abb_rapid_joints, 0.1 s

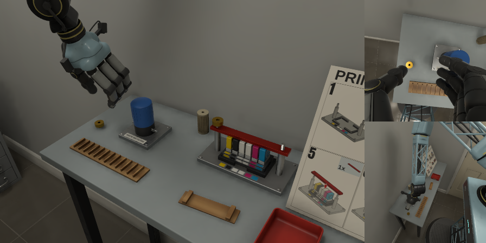R joints 34 63 28 134 34 -38 36, 535 -45 136, 30 -4 -95, -4 -100 3, 67, tips 0 -53 176, 30 38 178, 0 38 178, -30 39 178. Torso joints 805. Camera -22 -605 536, 71 42 -56, 47 -88 -6
MoveAbsJ [33.7,63.4,28.2,134.3,34.3,-38.2,36.4], vmax, fine, tool0;
g_MoveTo 67.1;
Set_thumb [0.0,-52.9,175.8];
Set_index [30.3,38.4,178.0];
Set_middle [0.0,37.5,178.0];
Set_ring [-30.3,38.7,178.1];
Set_torso [804.7];

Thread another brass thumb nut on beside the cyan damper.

MoveAbsJ [26.3,62.8,25.0,130.6,43.1,-30.6,26.6], vmax, fine, tool0;
g_MoveTo 54.2;
Set_thumb [0.0,-41.9,175.8];
Set_index [30.3,33.4,178.0];
Set_middle [0.0,33.5,178.0];
Set_ring [-30.3,33.7,178.1];
